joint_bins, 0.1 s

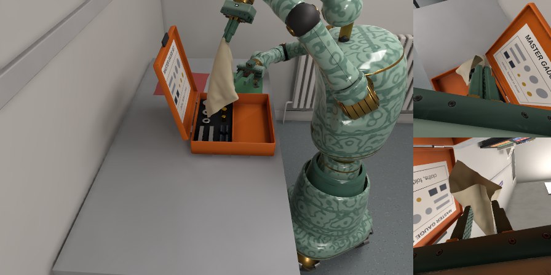R joints 52 51 -51 131 -118 18 -7, 473 -31 209, 40 92 0, -92 40 0, 34. L joints 154 -1 -108 68 -133 146 49, 528 73 430, 37 53 -76, 81 -58 -1, 2. Torso joints 224. Base. Camera 473 1160 861, 10 -78 -62, -99 -10 -2

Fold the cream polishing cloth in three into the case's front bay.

124 125 132 129 119 132 133 71 128 128 128 128 128 128 128 0 128 128 128 128
